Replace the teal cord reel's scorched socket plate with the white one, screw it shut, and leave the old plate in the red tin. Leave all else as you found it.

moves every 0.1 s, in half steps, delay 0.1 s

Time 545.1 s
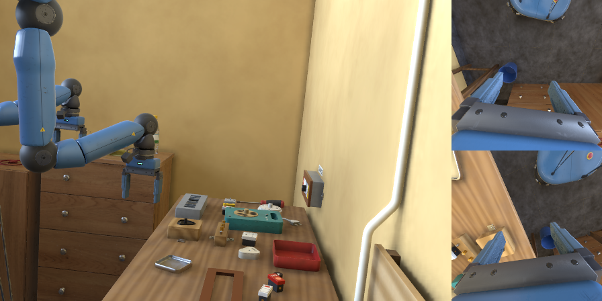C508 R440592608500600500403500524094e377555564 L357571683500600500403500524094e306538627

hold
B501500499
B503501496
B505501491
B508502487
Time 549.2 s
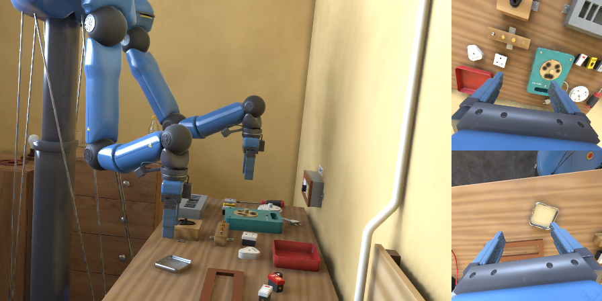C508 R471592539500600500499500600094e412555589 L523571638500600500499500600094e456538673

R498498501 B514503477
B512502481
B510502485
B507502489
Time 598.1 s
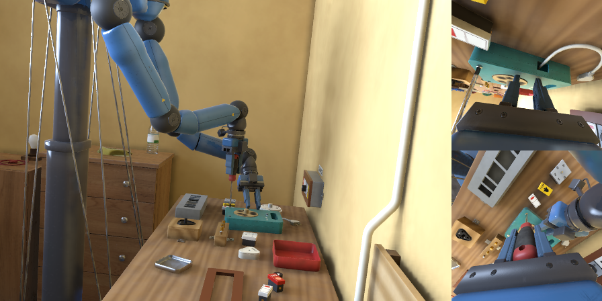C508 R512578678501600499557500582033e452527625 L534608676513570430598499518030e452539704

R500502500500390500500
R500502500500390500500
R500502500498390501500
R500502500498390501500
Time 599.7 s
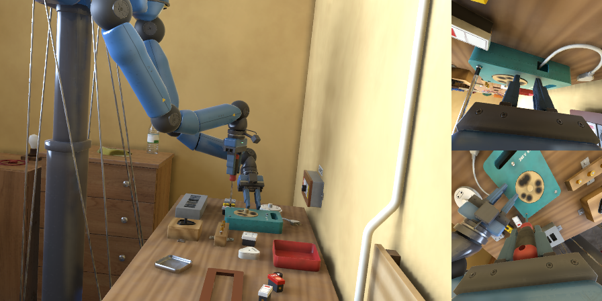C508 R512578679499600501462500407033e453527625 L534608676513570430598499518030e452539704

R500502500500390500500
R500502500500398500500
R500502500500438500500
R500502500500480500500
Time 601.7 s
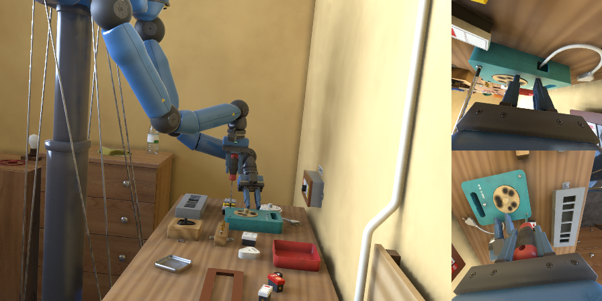C508 R512577679501600501401501511033e452528625 L534608676513570430598499518030e452539704

R500500500501614502500
R502500499500612500500
R502500499500612500500
R500500500500612500500
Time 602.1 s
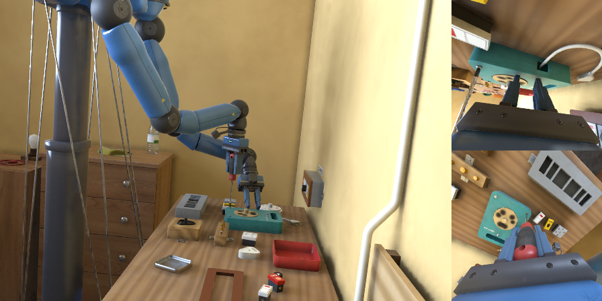C508 R512577678501600501444500583033e452528625 L534608676513570430598499518030e452539704

R500500500500614500500
R500498500500614500500
R500498500500612500500
R500500500500612500500
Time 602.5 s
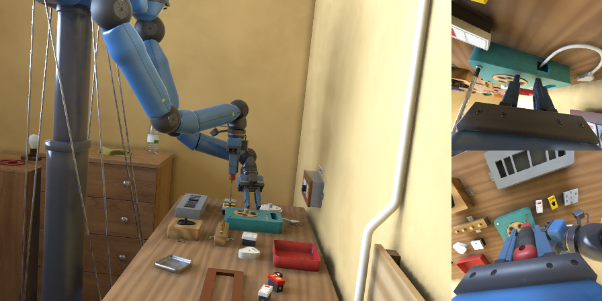C508 R512577678501600500528500596033e452527625 L534608676513570430598499518030e452539704

R500500500500614500500
R500500500500606500500
R500502500500564500500
R500506500500514500500
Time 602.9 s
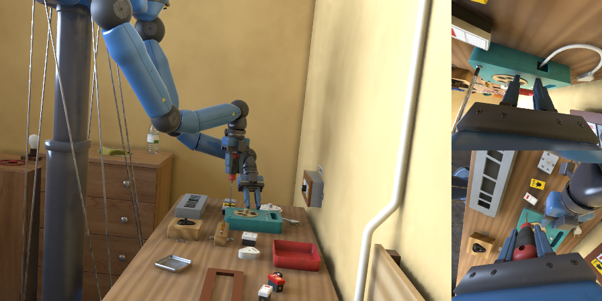C508 R512577678500600499588500548033e453527626 L534608676513570430598499518030e452539704

R500506500500456500500
R500502500500410500500
R500502500500390500500
R500502500500384500500
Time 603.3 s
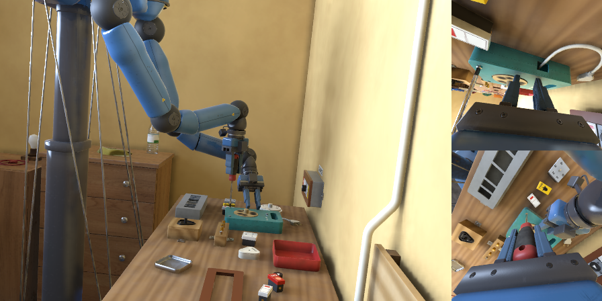C508 R512578679501600499561500579033e452527626 L534608676513570430598499518030e452538704

R500502500500384500500
R500502500500386500500
R500502500500388500500
R500502500500386500500
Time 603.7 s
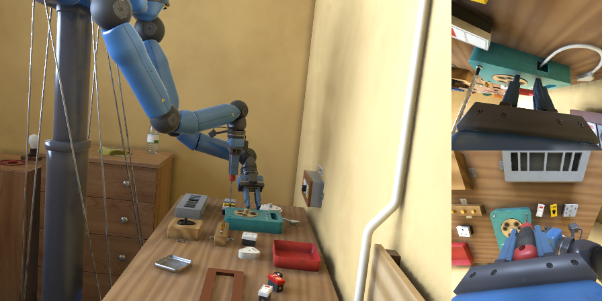C508 R512578679502600500478500598033e452528625 L534608676513570430598499518030e452539704

R500502500500386500500
R500502500500386500500
R500502500500386500500
R500502500500386500500
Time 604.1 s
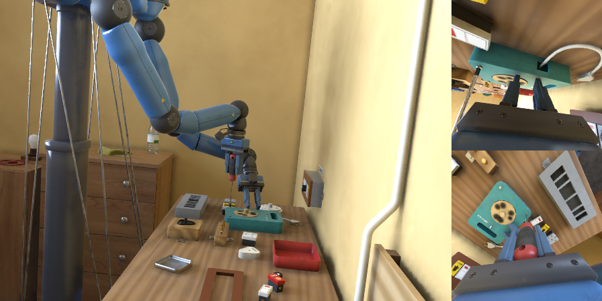C508 R512577679501600501417500556033e452528625 L534608676513570430598499518030e452539704

R500502500500386500500
R500502500500386500500
R500502500500386500500
R499502498500386500500
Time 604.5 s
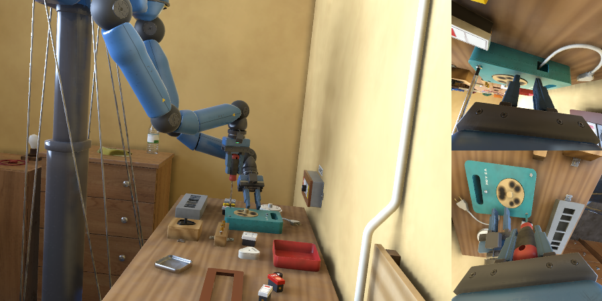C508 R512577679499600501408500462033e453527625 L534608676513570430598499518030e452539704

R499502498500386500500
R500502500500386500500
R500502500500388500500
R500502500500388500500
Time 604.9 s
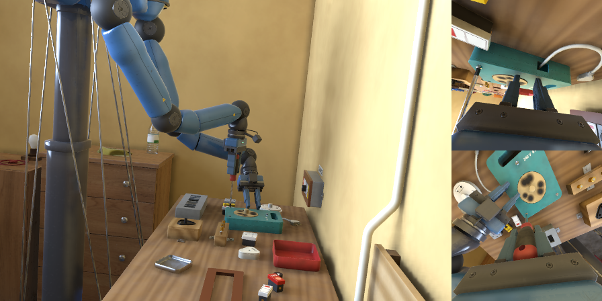C508 R512577679499600501469500405033e453527625 L534608676513570430598499518030e452539704

R500502500500386500500
R500502500500394500500
R500502500500434500500
hold
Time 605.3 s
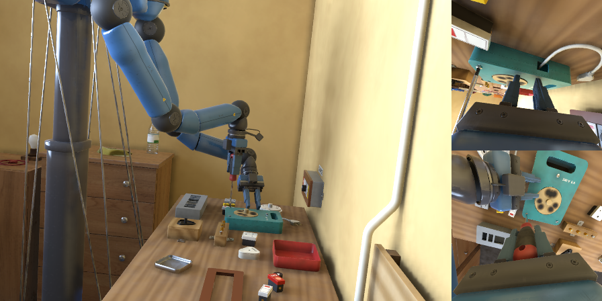C508 R512577679499600499546500411033e453527626 L534608676513570430598499518030e452539704

hold
hold
R500498500
R500496500500508500500
R500496500500548500500
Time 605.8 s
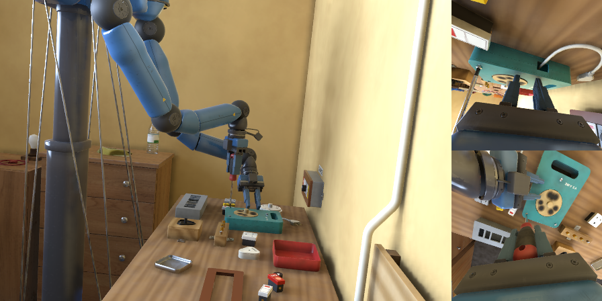C508 R512577678499600500549500413033e453527626 L534608676513570430598499518030e452539704

R500496500500592500500
R500498500500610500500
R500500500500612500500
R500500500500612500500
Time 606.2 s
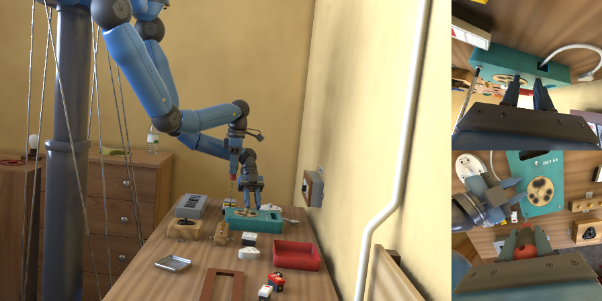C508 R512577678499600500494500400033e453527626 L534608676513570430598499518030e452539704

R502498499500612500500
R503498501500614500500
R501500502500614500500
R500500500500614500500
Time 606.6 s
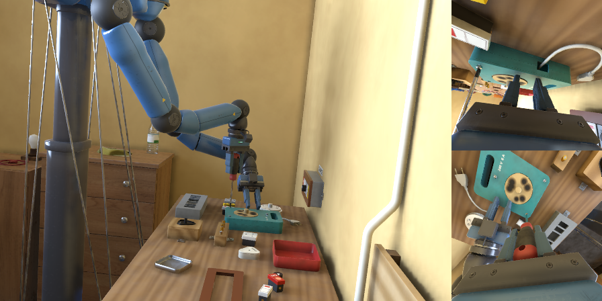C508 R512577679500600501414500449033e453527625 L534608676513570430598499518030e452539704

R500500500500612500500
R500498500500612500500
R500500500500612500500
R500500500500614500500
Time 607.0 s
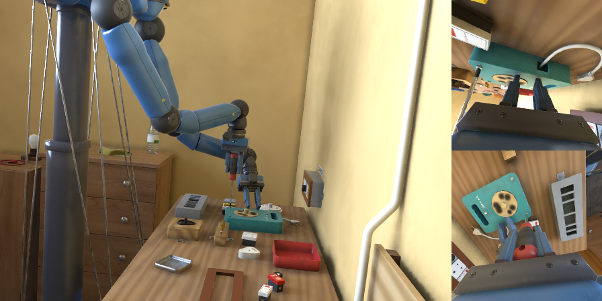C508 R512577679501600501405500532033e452528625 L534608676513570430598499518030e452539704

R500500500500614500500
R500498500500612500500
R500500500500614500500
R500500500500614500500
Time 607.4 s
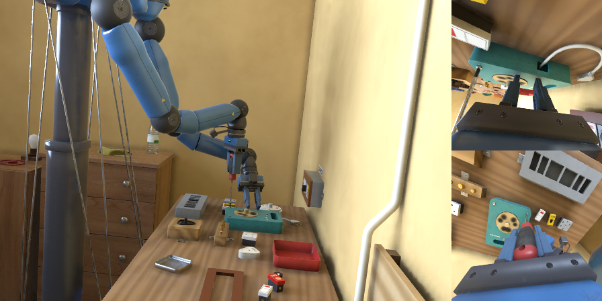C508 R512577679501600500454501589033e452527625 L534608676513570430598499518030e452539704

R500498500500612500500
R502498499500612500500
R502500499502614499500
R500500500502614499500
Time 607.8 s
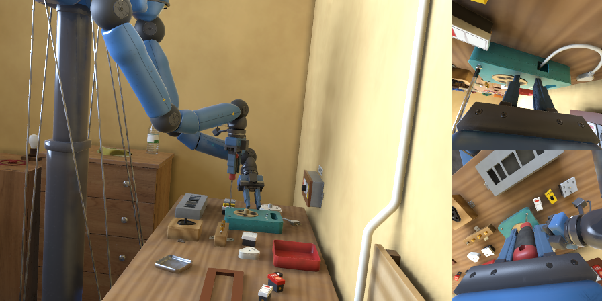C508 R512577678501600499548500588033e453527626 L534608676513570430598499518030e452539704

R499500498500606500500
R500502500500564500500
R500506500500514500500
R500506500500456500500
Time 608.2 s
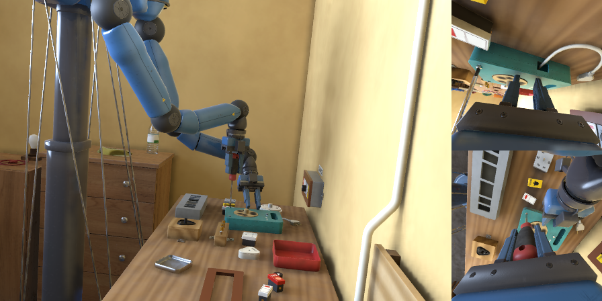C508 R512577678501600499589500545033e453527626 L534608676513570430598499518030e452539704

R500502500500408500500
R500502500500388500500
R500502500500386500500
R500502500500386500500
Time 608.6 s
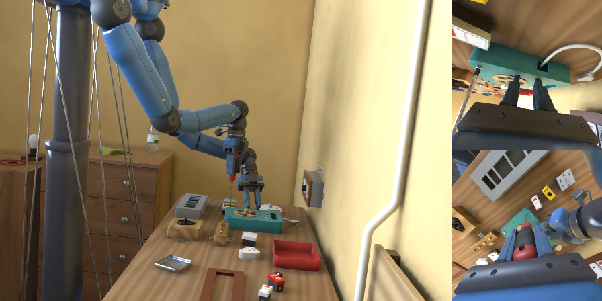C508 R512577678501600500551500586033e452527625 L534608676513570430598499518030e452539704

R500502500500386500500
R500502500500386500500
R500502500498386501500
R500502500498386501500
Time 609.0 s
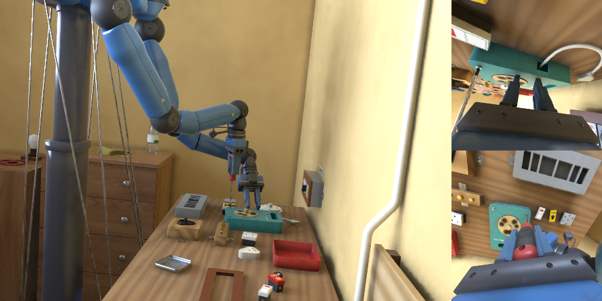C508 R512577679501600501457500590033e452528625 L534608676513570430598499518030e452539704

R500502500500388500500
R499502498500388500500
R499502498500386500500
R500502500500386500500
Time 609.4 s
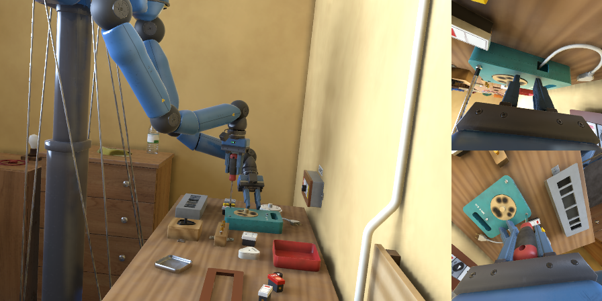C508 R512577679500600501407500536033e452528625 L534608676513570430598499518030e452539704

R500502500500388500500
R500502500500388500500
R500502500500386500500
R500502500500386500500
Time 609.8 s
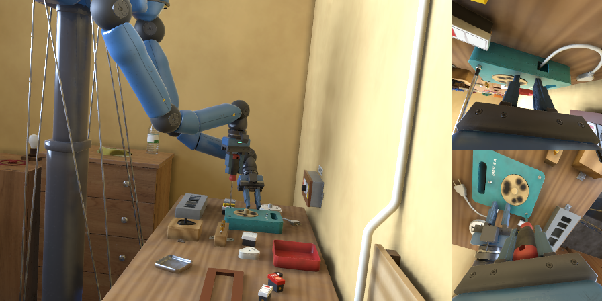C508 R512577679499600501418500443033e453527625 L534608676513570430598499518030e452539704

R500502500500388500500
R499502498500386500500
R499502498500386500500
R500502500500388500500
